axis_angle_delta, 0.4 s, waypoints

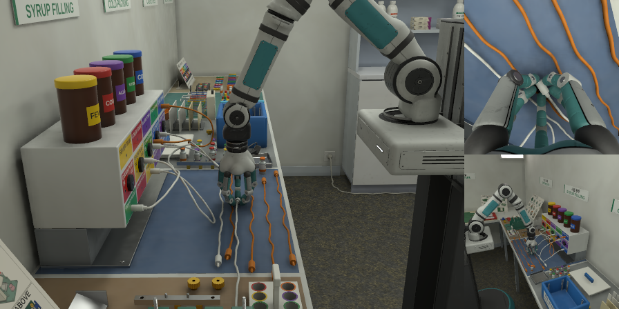R 510 -32 819, 0 -4 -100, 0 100 -4, 28, tips 0 -20 147, 16 -5 147, 13 18 147, -14 18 147, -17 -6 147. Base. Camera 496 1192 1375, 2 -94 -33, -100 -2 -2

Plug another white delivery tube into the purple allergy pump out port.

position: -0.3 -0.5 -0.1; rotation: -0.02 0.12 -0.99 0.5; gripper: 2.7; thumb: 0.0 0.0 -0.1; index: -0.2 0.1 0.0; middle: 0.0 0.0 -0.1; ring: 0.0 0.0 0.0; little: 0.7 0.2 0.0
base: 0.0 0.0 0.0
